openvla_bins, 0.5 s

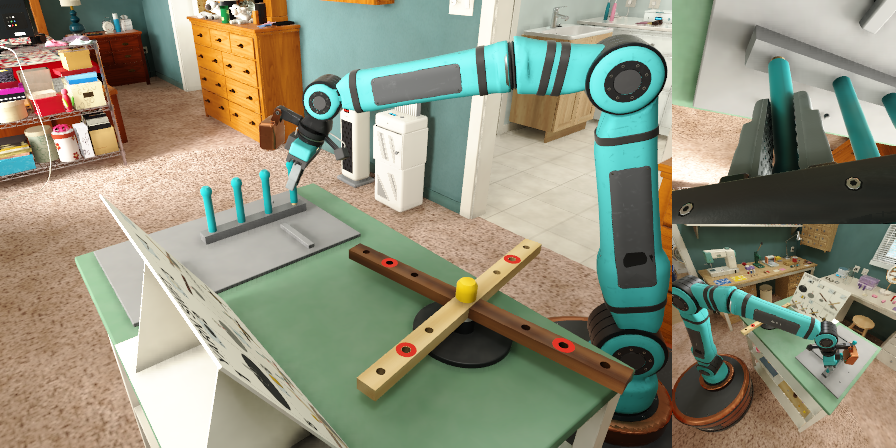R -101 -99 1155, -36 76 55, -28 47 -84, 17. Camera 555, -3 -88 -48

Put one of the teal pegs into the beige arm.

158 109 90 128 119 123 0
